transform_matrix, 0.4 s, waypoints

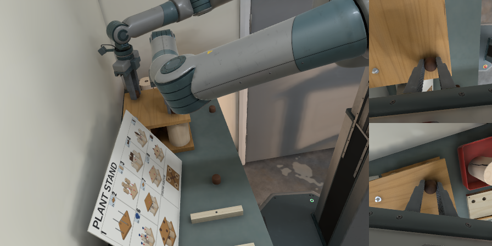R 717 -272 177, 0 0 -100, -29 -96 0, 29. L 551 -147 177, 0 0 -100, -99 -12 0, 29. Base. Camera 434 669 768, 8 -77 -63, -99 -1 -12
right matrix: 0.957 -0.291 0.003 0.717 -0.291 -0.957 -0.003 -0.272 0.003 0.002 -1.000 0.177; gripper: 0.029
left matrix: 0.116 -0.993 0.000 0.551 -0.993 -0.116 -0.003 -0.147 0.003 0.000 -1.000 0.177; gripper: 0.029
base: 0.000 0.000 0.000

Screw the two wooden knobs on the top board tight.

right matrix: 0.231 -0.973 -0.002 0.718 -0.973 -0.231 -0.003 -0.272 0.003 0.003 -1.000 0.177; gripper: 0.000
left matrix: -0.800 -0.600 -0.004 0.551 -0.600 0.800 -0.002 -0.146 0.004 0.000 -1.000 0.176; gripper: 0.000
